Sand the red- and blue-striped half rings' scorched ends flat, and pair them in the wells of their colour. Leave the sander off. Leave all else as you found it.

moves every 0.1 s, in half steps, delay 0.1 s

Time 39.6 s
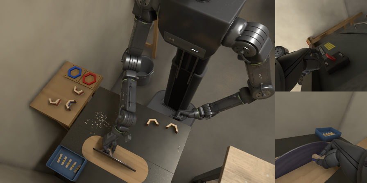C560 R461734301504587450402495483000t513532604i513548605m506538552r491536547l482535543e488688402 L548761346434526430572500431000t528435579i524408602m504467553r492469549l481469546e637687363

R511494513500516500500
R515490519500516500500
R516486523500516500500
R514488525500508500500
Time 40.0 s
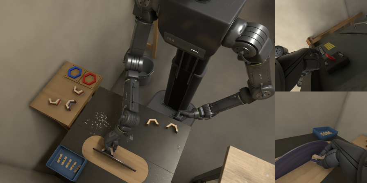C560 R463734303500587450400495491000t512532604i513548605m506538552r491536547l482535543e490689402 L548761346434526430573500431000t528435579i524408602m504467553r492469549l481469546e637687363

R512490527500502500500
R508494519
hold
hold
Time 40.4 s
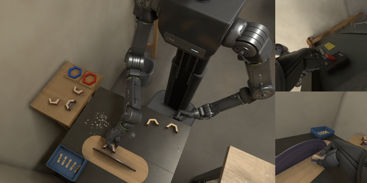C560 R465732306499587450400495494000t511532604i513548605m506538552r491536547l482535543e492691406 L548761346434526430572500431000t528435579i524408602m504467553r492469549l481469546e637687363

hold
hold
hold
hold
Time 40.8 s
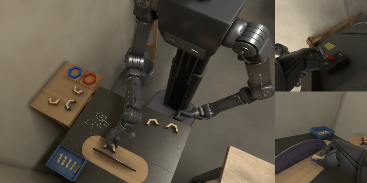C560 R465732306499587450400495493000t511532604i513548605m506538552r491536547l482535543e492691406 L548761346434526430572500431000t528435579i524408602m504467553r492469549l481469546e637687363

hold
R498502496
R495508490
R491510485
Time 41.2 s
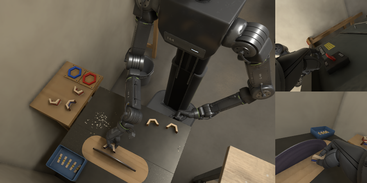C560 R465732306499587450400495493000t511532604i513548605m506538552r491536547l482535543e492691406 L548761346434526430572500431000t528435579i524408602m504467553r492469549l481469546e637687363

R491512485
R491508487500494500500
R491504491498490500500
R492502497498488500500t503515495i503485494
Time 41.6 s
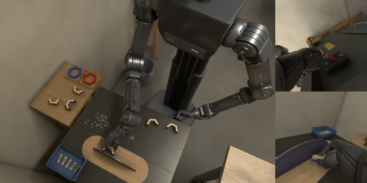C560 R463734303500587450400495492000t511532604i513548605m506538552r491536547l482535543e491690403 L548761346434526430572500431000t528435579i524408602m504467553r492469549l481469546e637687363

R492502499500488500500
R494500498500490500500e480496504
R496500496500490500500e482496501
hold
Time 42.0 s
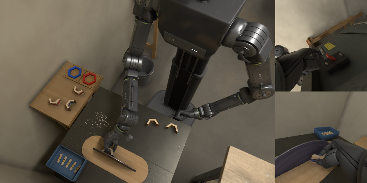C560 R462734303503587450401495486000t513532605i515548605m506538552r491536547l482535543e489689403 L548761346434526430572500431000t528435579i524408602m504467553r492469549l481469546e637687363

hold
R498500500
hold
hold
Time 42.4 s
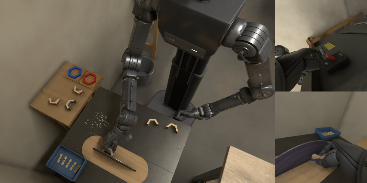C560 R462734302504587450402495483000t514532605i515548605m506538552r491536547l482535543e488689403 L548761346434526430572500431000t528435579i524408602m504467553r492469549l481469546e637687363

hold
hold
R498502500
R498502498
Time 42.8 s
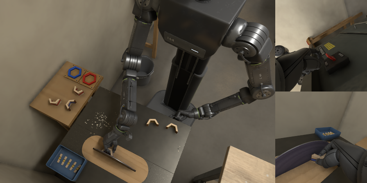C560 R462734302504587450402495483000t514532605i515548605m506538552r491536547l482535543e488689403 L548761346434526430572500431000t528435579i524408602m504467553r492469549l481469546e637687363

R498502498
R498502496
hold
R498502496
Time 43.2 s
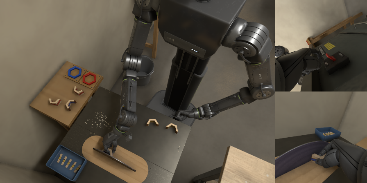C560 R462734301504587450402495483000t514532605i515548605m506538552r491536547l482535543e488689403 L548761346434526430572500431000t528435579i524408602m504467553r492469549l481469546e637687363

hold
R498502498
hold
R498502498
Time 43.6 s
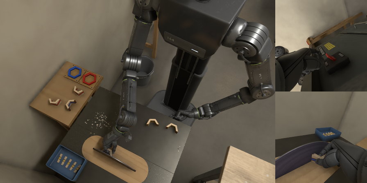C560 R461734301504587450402495483000t514532605i515548605m506538552r491536547l482535543e488688402 L548761346434526430572500431000t528435579i524408602m504467553r492469549l481469546e637687363

hold
R500502498
hold
hold
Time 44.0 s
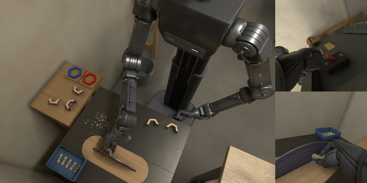C560 R461734301504587450402495483000t514532605i515548605m506538552r491536547l482535543e488688402 L548761346434526430572500431000t528435579i524408602m504467553r492469549l481469546e637687363

hold
hold
hold
R500504498
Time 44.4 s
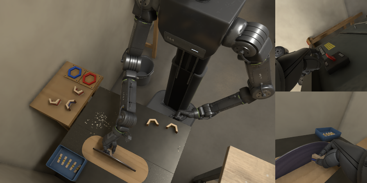C560 R461734301504587450402495483000t514532605i515548605m506538552r491536547l482535543e488688402 L548761346434526430572500431000t528435579i524408602m504467553r492469549l481469546e637687363

hold
hold
hold
hold
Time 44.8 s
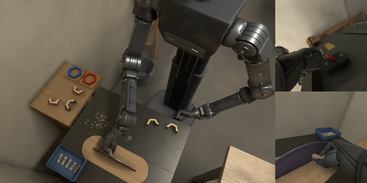C560 R461734301504587450402495483000t514532605i515548605m506538552r491536547l482535543e488688402 L549761346434526430572500431000t528435579i524408602m504467553r492469549l481469546e637687363

hold
hold
hold
hold
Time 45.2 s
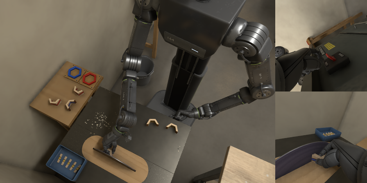C560 R461734301504587450402495483000t514532605i515548605m506538552r491536547l482535543e488688402 L548761346434526430572500431000t528435579i524408602m504467553r492469549l481469546e637687363

hold
hold
hold
hold
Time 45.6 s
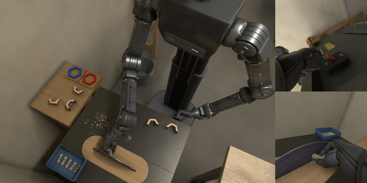C560 R461734301504587450402495483000t514532605i515548605m506538552r491536547l482535543e488688402 L548761346434526430572500431000t528435579i524408602m504467553r492469549l481469546e637687363

hold
hold
hold
hold
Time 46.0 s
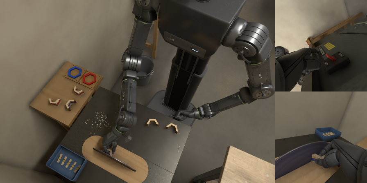C560 R461734301504587450402495483000t514532605i515548605m506538552r491536547l482535543e488688402 L548761346434526430572500431000t528435579i524408602m504467553r492469549l481469546e637687363

hold
R502504502500504500500t501516494
R504502504500508500500
R509498507500512500500
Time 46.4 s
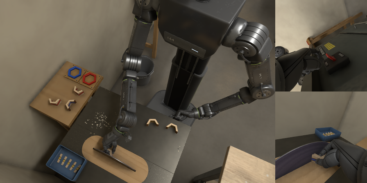C560 R461734301503586450401495484000t514532605i515548605m506538552r491536547l482535543e488688402 L548761346434526430572500431000t528435579i524408602m504467553r492469549l481469546e637687363

R511492513500516500500
R513488519500516498500
R514484523500514500500
R514486525
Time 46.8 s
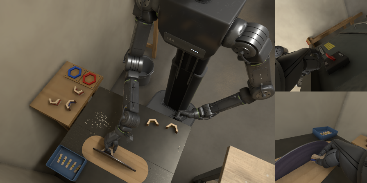C560 R463733303500587450400495493000t514532605i515548605m506538552r491536547l482535543e490689402 L548761346434526430573500431000t528435579i524408602m504467553r492469549l481469546e637687363

R512490527500502500500
R510494519
hold
hold
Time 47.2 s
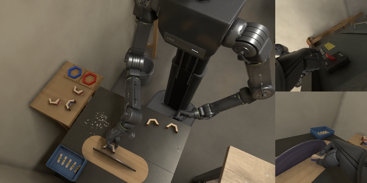C560 R465732306499587450400495495000t513532605i515548605m506538552r491536547l482535543e491691405 L548761346434526430572500431000t528435579i524408602m504467553r492469549l481469546e637687363

hold
Rt503516494
hold
hold
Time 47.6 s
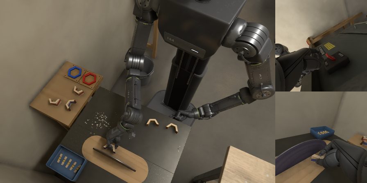C560 R465732306499587450400495494000t513532605i515548605m506538552r491536547l482535543e491691406 L548761346434526430572500431000t528435579i524408602m504467553r492469549l481469546e637687363

hold
hold
hold
hold
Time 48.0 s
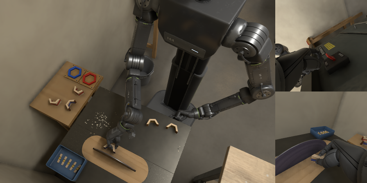C560 R465732306499587450400495494000t514532605i515548605m506538552r491536547l482535543e491691406 L548761346434526430572500431000t528435579i524408602m504467553r492469549l481469546e637687363

hold
hold
R508490521
R515478537
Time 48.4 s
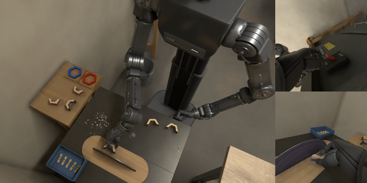C560 R465732306499587450400495494000t514532605i515548605m506538552r491536547l482535543e491691406 L548761346434526430572500431000t528435579i524408602m504467553r492469549l481469546e637687363

R518450551
R513428559t504516494e488514551
R486426573e473510562
R453444588e458508577
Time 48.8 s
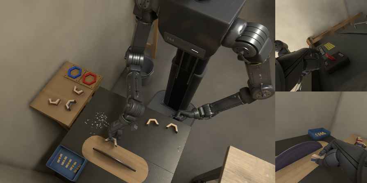C560 R468724314499586450400495494000t514532605i515548605m506538552r491536547l482535543e491694412 L549761346434526430572500431000t528435579i524408602m504467553r492469549l481469546e637687363

R425468598e465508589
R410486603e473508594
R406494606500502500500e473500596
R404498606e463492597
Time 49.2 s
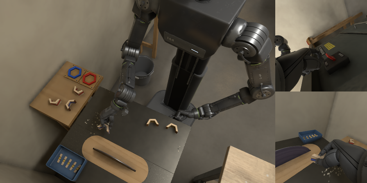C560 R456718329499587450400496494000t515532605i515548605m506538552r491536547l482535543e486695426 L548761346434526430572500431000t528435579i524408602m504467553r492469549l481469546e637687363

R404498606e455482598
R404498604500502502500e453476596
R404498606e455468596
R406498606e457462596
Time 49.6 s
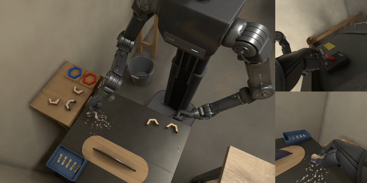C560 R441718346499586450400495495000t515532605i515548605m506538552r491536547l482535543e480693442 L548761346434526430572500431000t528435579i524408602m504467553r492469549l481469546e637687363

R412498609500502500500e461456597
R421500614e468450601
R431498622e476444606
R440498627500502500500e484436608
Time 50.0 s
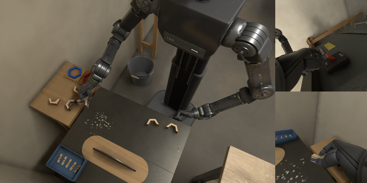C560 R426718365498586450400496496000t515532605i515548605m506538552r491536547l482535543e473686458 L548761346434526430572500431000t528435579i524408602m504467553r492469549l481469546e637687363

R446498631e492430607
R450498630e498426600
R450500632502502502500e503424594
R450500630e507424586
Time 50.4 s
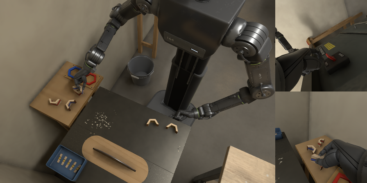C560 R417718386498586449400496496000t515532605i515548605m506538552r491536547l482535543e471675476 L548761346434526430572500431000t528435579i524408602m504467553r492469549l481469546e637687363

R450498630502504502500e510424577
R450498630
R452500628
R455504620
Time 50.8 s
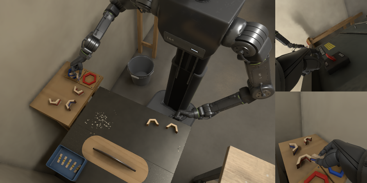C560 R409718407497587450400495498000t515532605i515548605m506538552r491536547l482535543e473663490 L548761346434526430572500431000t528435579i524408602m504467553r492469549l481469546e637687363

R462516601
R470530579
R482540548
R492542523
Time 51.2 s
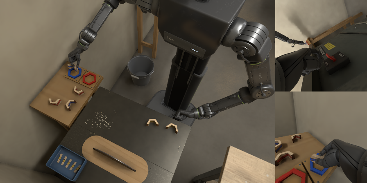C560 R403721424497587450400495498000t515532605i515548605m506538552r491536547l482535543e474654496 L548761346434526430572500431000t528435579i524408602m504467553r492469549l481469546e637687363

R500532506
R502516500
hold
hold
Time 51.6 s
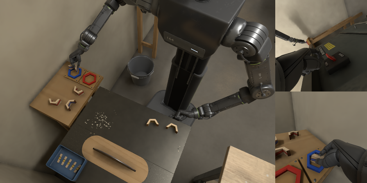C560 R402726425497587450400495498000t515532605i515548605m506538552r491536547l482535543e474656495 L548761346434526430572500431000t528435579i524408602m504467553r492469549l481469546e637687363

hold
hold
hold
R504498498
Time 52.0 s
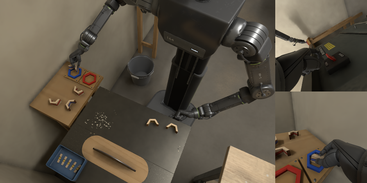C560 R402726425497587450400495498000t515532605i515548605m506538552r491536547l482535543e474656495 L548761346434526430572500431000t528435579i524408602m504467553r492469549l481469546e637687363

hold
hold
hold
hold
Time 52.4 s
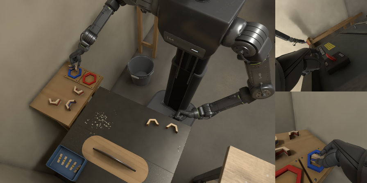C560 R402726425497587450400495498000t515532605i515548605m506538552r491536547l482535543e475657495 L548761346434526430572500431000t528435579i524408602m504467553r492469549l481469546e637687363

hold
hold
hold
R502506500502496498500
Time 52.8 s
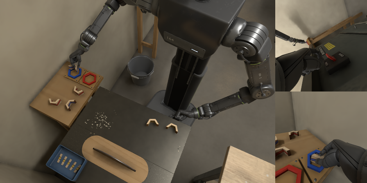C560 R402726425497587450400495498000t515532605i515548605m506538552r491536547l482535543e475657495 L548761346434526430572500431000t528435579i524408602m504467553r492469549l481469546e637687363

R500512500506492498500
R502516502
R500512504
R500510504
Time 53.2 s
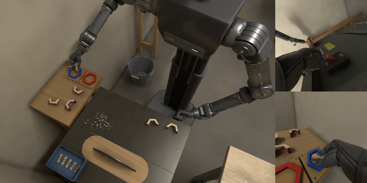C560 R402728425499588452400496495000t515532605i515548605m506538552r491536547l482535543e472655494 L548761346434526430572500431000t528435579i524408602m504467553r492469549l481469546e637687363

R496504500
R498502494
R499500492
R506502494
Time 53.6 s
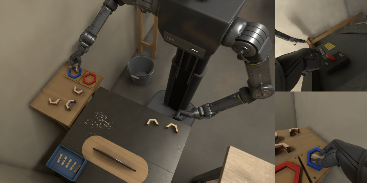C560 R402729425499588452400496494000t515532605i515548605m506538552r491536547l482535543e472655494 L548761346434526430572500431000t528435579i524408602m504467553r492469549l481469546e637687363

R508502497
R506502504
R504502506
R498502504
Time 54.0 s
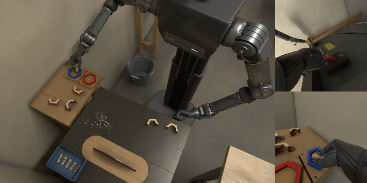C560 R402730425499588452400496495000t515532605i515548605m506538552r491536547l482535543e472656494 L548761346434526430572500431000t528435579i524408602m504467553r492469549l481469546e637687363

R496502500t502511496i500490497
R498502496t501507497i499494498
R502502494m500500501
Rr500500501l500500501
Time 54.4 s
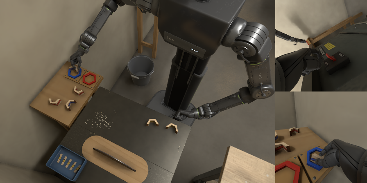C560 R402730426499588452400496494000t515532604i514549606m506538552r491536547l482535543e472656493 L548761346434526430572500431000t528435579i524408602m504467553r492469549l481469546e637687363

R504504498t501509497i501492497
Rt501510497i501490496
Rt502511496i502488495r500500499l500500499
Rt502513495i502487495
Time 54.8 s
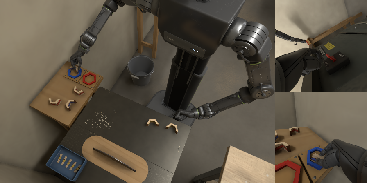C560 R402731426499588452400496494000t514532604i513549605m506538553r491536548l482535544e472656493 L548761346434526430572500431000t528435579i524408602m504467553r492469549l481469546e637687363

Rt502514495i502485495
Rt502515494i503485494m500500499
hold
hold
